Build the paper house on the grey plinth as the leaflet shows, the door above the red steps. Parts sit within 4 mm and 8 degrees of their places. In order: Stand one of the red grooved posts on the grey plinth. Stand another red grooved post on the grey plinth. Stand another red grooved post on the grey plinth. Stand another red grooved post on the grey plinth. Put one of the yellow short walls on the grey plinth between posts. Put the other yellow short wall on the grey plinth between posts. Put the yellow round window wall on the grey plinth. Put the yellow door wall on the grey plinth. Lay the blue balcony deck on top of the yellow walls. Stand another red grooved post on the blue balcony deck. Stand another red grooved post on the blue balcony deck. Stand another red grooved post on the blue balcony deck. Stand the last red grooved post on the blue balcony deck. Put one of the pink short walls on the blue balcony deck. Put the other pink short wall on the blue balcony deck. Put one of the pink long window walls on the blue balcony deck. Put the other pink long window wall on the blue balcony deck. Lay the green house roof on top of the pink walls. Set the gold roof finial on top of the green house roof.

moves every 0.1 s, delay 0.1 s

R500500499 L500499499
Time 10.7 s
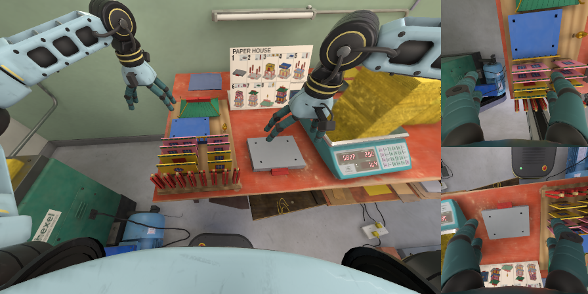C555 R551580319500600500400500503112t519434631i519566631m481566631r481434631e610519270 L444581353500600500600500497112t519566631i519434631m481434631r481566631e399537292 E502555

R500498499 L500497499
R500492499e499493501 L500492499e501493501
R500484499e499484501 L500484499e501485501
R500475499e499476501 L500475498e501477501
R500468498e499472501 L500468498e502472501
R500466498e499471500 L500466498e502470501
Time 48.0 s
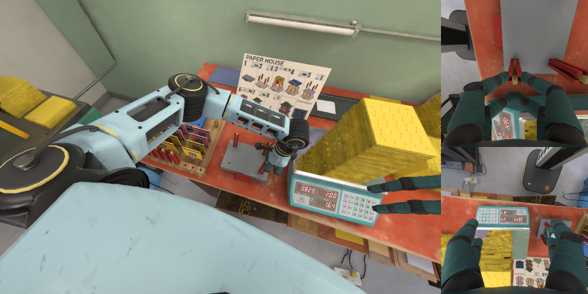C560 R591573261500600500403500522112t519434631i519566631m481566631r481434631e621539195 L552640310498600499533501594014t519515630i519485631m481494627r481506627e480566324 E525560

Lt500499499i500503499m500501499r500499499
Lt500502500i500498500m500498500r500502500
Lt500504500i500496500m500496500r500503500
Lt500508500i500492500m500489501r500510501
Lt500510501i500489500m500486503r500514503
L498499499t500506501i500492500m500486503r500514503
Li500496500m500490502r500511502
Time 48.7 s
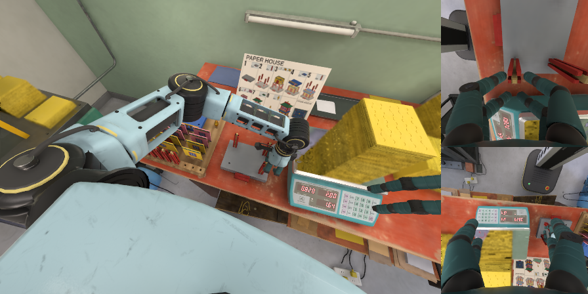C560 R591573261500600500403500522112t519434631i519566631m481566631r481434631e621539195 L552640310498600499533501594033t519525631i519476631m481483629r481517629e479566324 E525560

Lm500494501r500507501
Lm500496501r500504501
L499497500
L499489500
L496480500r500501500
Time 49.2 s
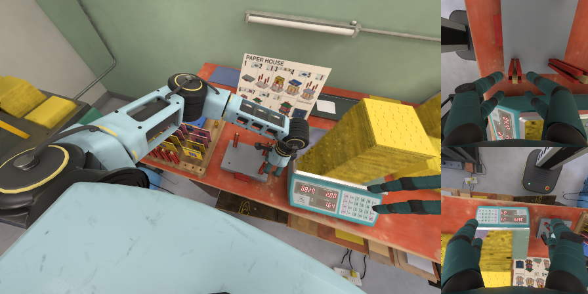C560 R591573261500600500403500522112t519434631i519566631m481566631r481434631e621539195 L551639310498600499533501594036t519526631i519474631m481475631r481525631e479565324 E525560

L489470501
L476466503
L458471505
L442478507
L431485508
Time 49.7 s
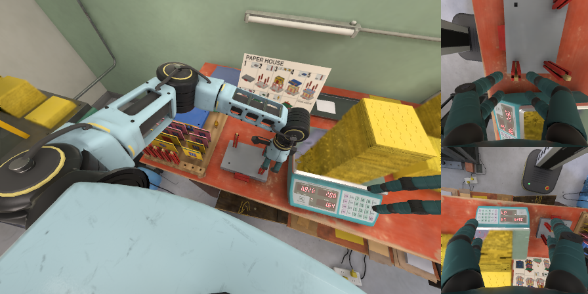C560 R591573261500600500403500522112t519434631i519566631m481566631r481434631e621539195 L543629311499600500533500594036t519526631i519474631m481474631r481526631e468559330 E525560

L426488509
L424491509
L424493509499499501500
L424496508
L424498508
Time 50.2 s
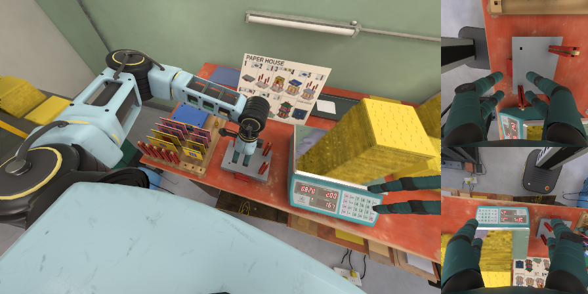C560 R591573261500600500403500522112t519434631i519566631m481566631r481434631e621540194 L518624314500600500533500594036t519526631i519474631m481474631r481526631e445556332 E525560

L424501508500500500500
L423504509
L423507509
L424509508
L426510508500499501500
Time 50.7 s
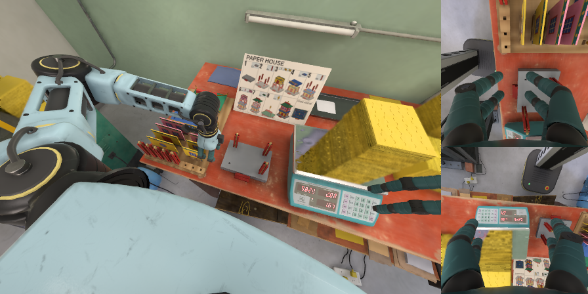C560 R591572261500600500403500522112t519434631i519566631m481566631r481434631e621540195 L486625319501600500532500595036t519526631i519474631m481474631r481526631e408555319 E525560

L429511507
L435511507
L443511506
L453511505
L464512503
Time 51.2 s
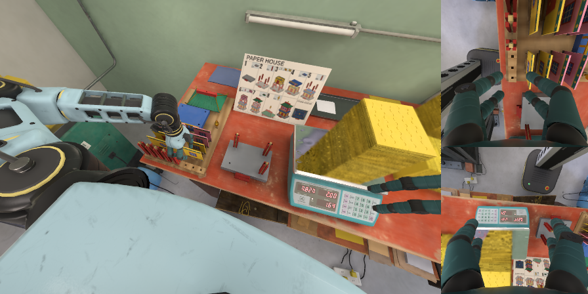C560 R591572262500600500403500522112t519434631i519566631m481566631r481434631e622539195 L461630322501600500532500595036t519526631i519474631m481474631r481526631e390553298 E525560

L478514502
L489513500
L495509499
hold
L499502499
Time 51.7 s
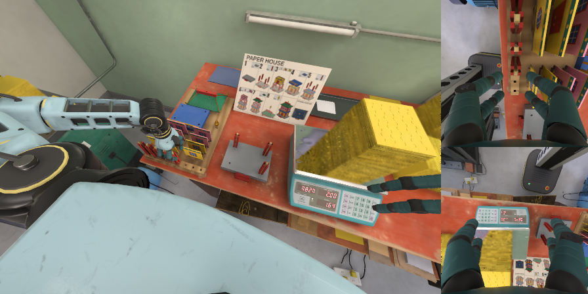C560 R591572262500600500403500522112t519434631i519566631m481566631r481434631e622539195 L453634323500600500532500595036t519526631i519474631m481474631r481526631e388552294 E525560

hold
L500500499
hold
hold
L501507500t500496500i500503500m500504500r500497500
L501514501t500488500i500512500m500512500r500488500
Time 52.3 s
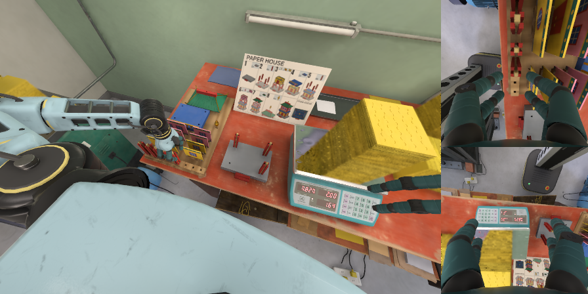C560 R591572262500600500403500522112t519434631i519566631m481566631r481434631e621539195 L453635323500600500532500595035t519525631i519474631m481475631r481526631e388552295 E525560

L501518501t500488500m500512500
L501517500t500497500i500505500m500505500r500494500
L501513500t500495498i500507498m500508498r500492498
L500510499t500492497i500510496m500510496r500490496
L500506499i500511496m500511496r500490496
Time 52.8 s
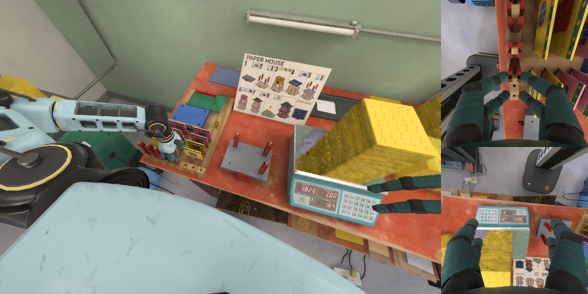C560 R591572262500600500403500522112t519434631i519566631m481566631r481434631e621539195 L454641323500600500532500595016t519516631i519484631m481486630r481514630e389553297 E525560

Lt500491498i500512496m500509497r500492497
Lt500491497i500514495m500506498r500494498
Li500515495m500505498r500495498
Lt500490496i500516494m500506497r500494497
L499500499t500489496i500518493m500507496r500493497
L499494499i500519492m500508495r500492496
L500486499t500488495i500520491m500509495r500491495
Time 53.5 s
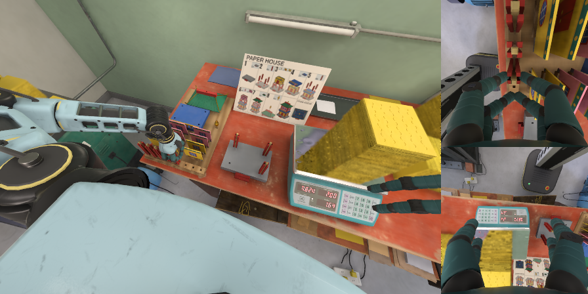C560 R591573262500600500403500522112t519434631i519566631m481566631r481434631e621539195 L454642323500600500532500595014t519514631i519484631m481495627r481507627e390554298 E525560

L505476497t500487495i500521491m500510495r500490495
L512469495t500486494i500522490m500511494r500489494
L528472489t500485494i500524489m500512494r500488494
L542480485
L555489481e534506549
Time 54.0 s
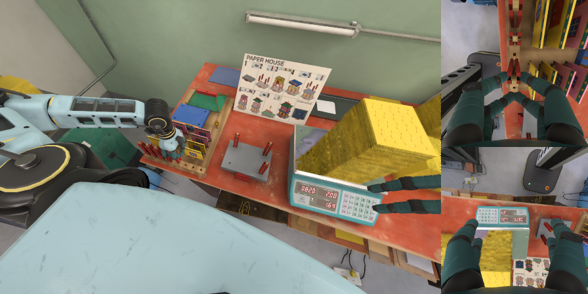C560 R591572262500600500403500522112t519434631i519566631m481566631r481434631e622539195 L461632321500600500531500595013t519514631i519484631m481495627r481506627e391553301 E525560

L562494481e545506556
L565497483e557505558
L566497487e561506553
L567498492e565507546
L567498498e568506538
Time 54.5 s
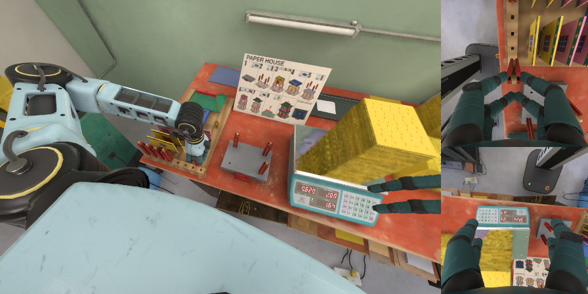C560 R591572262500600500403500522112t519434631i519566631m481566631r481434631e621539195 L486631315499600500532500595013t519514631i519484631m481495627r481506627e413556322 E525560

L566498505e566505530
L563498509500500498500e562504522
L557498511
L550498511
L541501510
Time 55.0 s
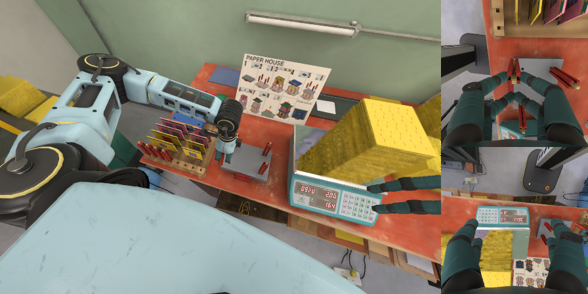C560 R591573261500600500403500522112t519434631i519566631m481566631r481434631e621539195 L508630318499600500532501595013t519514631i519484631m481495627r481506627e433558330 E525560

L531505508
L519509505
L509512503
hold
L500505500
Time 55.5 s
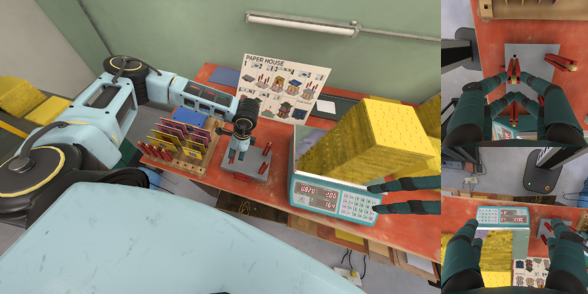C560 R591573261500600500403500522112t519434631i519566631m481566631r481434631e621540195 L518633321500600500532500595013t519514631i519484631m481495627r481506627e445560332 E525560

hold
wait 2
L499500500
L497501500
L496503501
L495504501500500501500
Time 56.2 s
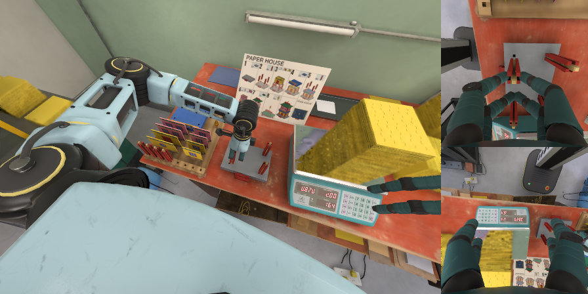C560 R591573261500600500403500522112t519434631i519566631m481566631r481434631e621540195 L518634321500600500532500595013t519514631i519484631m481495627r481506627e444561332 E525560

L495504501
L495504501
L495504501
L496505501
L497506501
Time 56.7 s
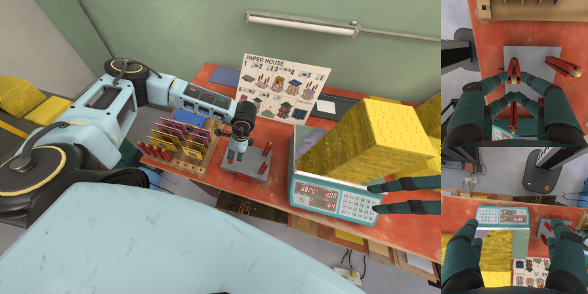C560 R591573261500600500403500522112t519434631i519566631m481566631r481434631e621540195 L517636322499600500532500595013t519514631i519484631m481495627r481506627e444561332 E525560

L497506500
L498506500
L498506499
L499507499
L499507499
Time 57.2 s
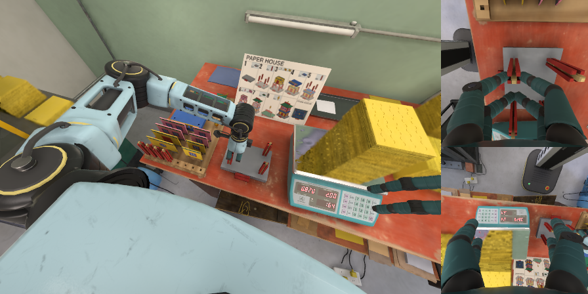C560 R591573261500600500403500522112t519434631i519566631m481566631r481434631e621540195 L516638322499600500532500595013t519514631i519484631m481495627r481506627e444562332 E525560

L499506499
hold
L499499499
L499499500
hold
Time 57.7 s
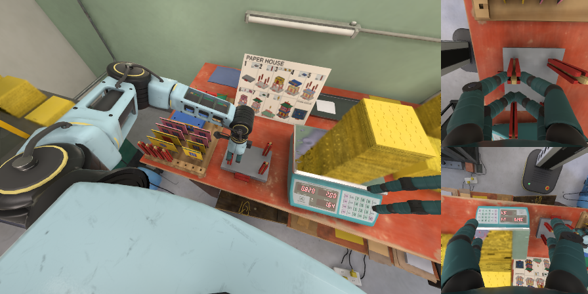C560 R591573261500600500403500522112t519434631i519566631m481566631r481434631e621540195 L516640322499600500532500595013t519514631i519484631m481495627r481506627e444563332 E525560

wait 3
Lt500489496i500519492m500510495r500490495
Lt500496499i500507498m500503499r500497499
Lt500501500i500499500m500499500r500501500
Lt500503500i500497500m500497500r500503500
Lt500505500i500495500m500495500r500505500
Lt500508500i500492500m500488502r500511502
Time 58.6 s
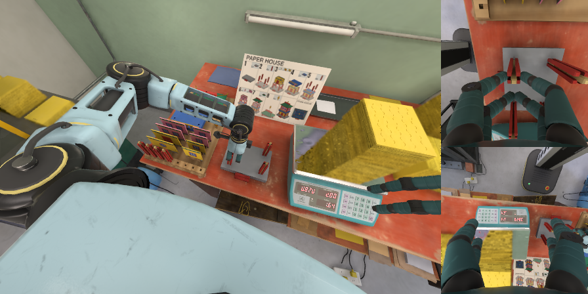C560 R591573261500600500403500522112t519434631i519566631m481566631r481434631e621540195 L516640322499600500532500595019t519516631i519482631m481493628r481508628e444563332 E525560

Li500494500m500487503r500512503
Lt500504500i500498500m500489503r500510503
Lt500501500m500493502r500506502
Lm500496501r500504501
L499498499
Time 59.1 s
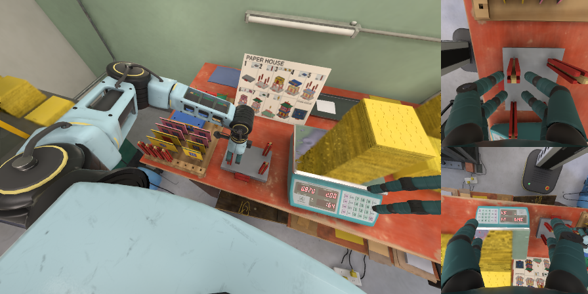C560 R591573261500600500403500522112t519434631i519566631m481566631r481434631e621540195 L516640322499600500532500595031t519523631i519476631m481479631r481521631e444563332 E525560

L499492499
L498483500m500499500
L492473501
L483466503
L466467506
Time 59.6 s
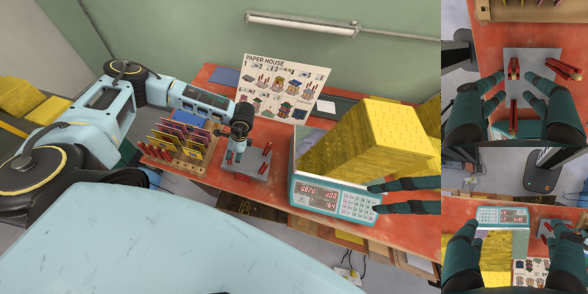C560 R591573261500600500403500522112t519434631i519566631m481566631r481434631e621540195 L515634322500600500532500595030t519523631i519477631m481477631r481523631e441560332 E525560

L450474509
L437484512
L430493513
L429503514
L431512513
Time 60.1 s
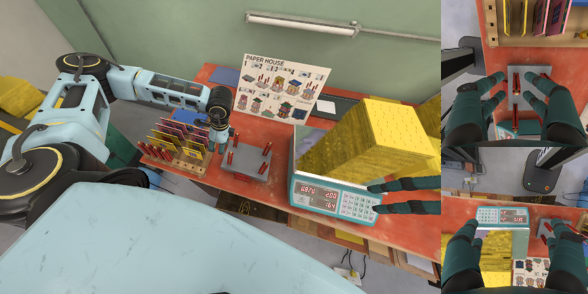C560 R591573261500600500403500522112t519434631i519566631m481566631r481434631e621540194 L495626327500600500532500595030t519523631i519477631m481477631r481523631e417555325 E525560

L437517511
L445519509
L455519508500500500500
L465519506
L477519504
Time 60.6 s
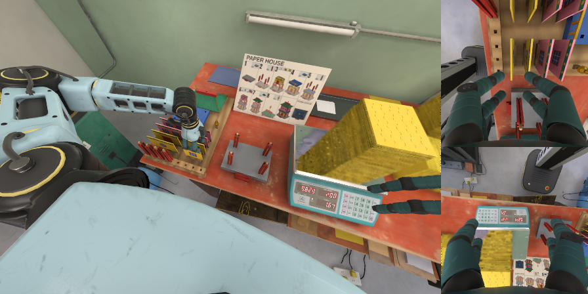C560 R591573262500600500403500522112t519434631i519566631m481566631r481434631e621540195 L473633331500600500532500595030t519523631i519477631m481477631r481523631e401556312 E525560

L488517501
L495512500
hold
hold
hold
